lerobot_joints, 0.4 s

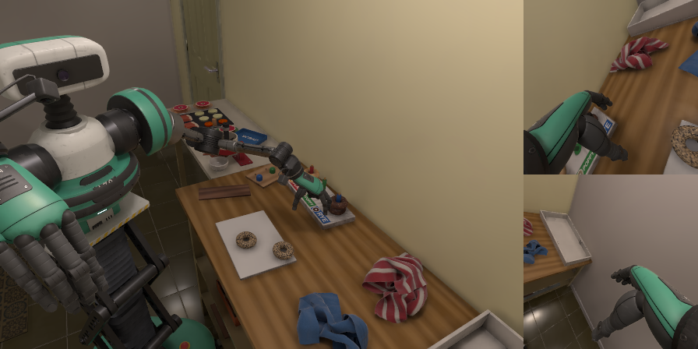R joints -5 132 36 100 117 -71 33, 448 -262 537, 0 0 -100, 100 0 0, 96, tips 15 -12 123, 21 106 124, 4 106 125, -13 107 122, -28 104 102. L joints 1 54 5 106 35 -72 33, 470 455 134, 0 3 -100, -93 -38 -1, 87, tips 14 4 125, 24 -98 126, 6 -98 126, -10 -40 65, -21 -39 60. Torso joints 372. Base. Camera 785 -367 841, -44 71 -55, 85 53 0
{"right_j1.pos": -5.3, "right_j2.pos": 131.8, "right_j3.pos": 35.9, "right_j4.pos": 100.3, "right_j5.pos": 117.1, "right_j6.pos": -70.9, "right_j7.pos": 33.2, "right_grip.pos": 100, "right_thumb_x.pos": 14.9, "right_thumb_y.pos": -12.0, "right_thumb_z.pos": 123.1, "right_index_x.pos": 21.1, "right_index_y.pos": 105.6, "right_index_z.pos": 124.2, "right_middle_x.pos": 3.9, "right_middle_y.pos": 106.3, "right_middle_z.pos": 125.3, "right_ring_x.pos": -12.6, "right_ring_y.pos": 106.7, "right_ring_z.pos": 121.6, "right_little_x.pos": -28.2, "right_little_y.pos": 104.3, "right_little_z.pos": 102.2, "left_j1.pos": 1.0, "left_j2.pos": 54.3, "left_j3.pos": 5.3, "left_j4.pos": 106.4, "left_j5.pos": 35.0, "left_j6.pos": -72.0, "left_j7.pos": 33.0, "left_grip.pos": 91, "left_thumb_x.pos": 14.4, "left_thumb_y.pos": 4.5, "left_thumb_z.pos": 124.7, "left_index_x.pos": 23.8, "left_index_y.pos": -98.1, "left_index_z.pos": 125.6, "left_middle_x.pos": 6.2, "left_middle_y.pos": -97.9, "left_middle_z.pos": 125.7, "left_ring_x.pos": -9.6, "left_ring_y.pos": -39.5, "left_ring_z.pos": 64.9, "left_little_x.pos": -21.4, "left_little_y.pos": -38.9, "left_little_z.pos": 59.7, "t1.pos": 372.2, "forward.pos": 0.0, "left.pos": 0.0, "turn_left.pos": 0.0}

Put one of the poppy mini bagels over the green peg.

{"right_j1.pos": -5.4, "right_j2.pos": 131.8, "right_j3.pos": 35.9, "right_j4.pos": 100.2, "right_j5.pos": 117.1, "right_j6.pos": -70.9, "right_j7.pos": 33.2, "right_grip.pos": 100, "right_thumb_x.pos": 14.9, "right_thumb_y.pos": -12.0, "right_thumb_z.pos": 123.1, "right_index_x.pos": 21.1, "right_index_y.pos": 105.6, "right_index_z.pos": 124.3, "right_middle_x.pos": 3.9, "right_middle_y.pos": 106.3, "right_middle_z.pos": 125.3, "right_ring_x.pos": -12.6, "right_ring_y.pos": 106.7, "right_ring_z.pos": 121.6, "right_little_x.pos": -28.2, "right_little_y.pos": 104.3, "right_little_z.pos": 102.2, "left_j1.pos": -2.2, "left_j2.pos": 49.3, "left_j3.pos": -2.6, "left_j4.pos": 118.6, "left_j5.pos": 24.0, "left_j6.pos": -76.6, "left_j7.pos": 45.0, "left_grip.pos": 91, "left_thumb_x.pos": 14.5, "left_thumb_y.pos": 4.4, "left_thumb_z.pos": 124.7, "left_index_x.pos": 23.7, "left_index_y.pos": -98.1, "left_index_z.pos": 125.6, "left_middle_x.pos": 6.2, "left_middle_y.pos": -98.1, "left_middle_z.pos": 125.7, "left_ring_x.pos": -9.6, "left_ring_y.pos": -39.6, "left_ring_z.pos": 65.3, "left_little_x.pos": -21.0, "left_little_y.pos": -39.0, "left_little_z.pos": 59.2, "t1.pos": 372.0, "forward.pos": 0.0, "left.pos": 0.0, "turn_left.pos": 0.0}
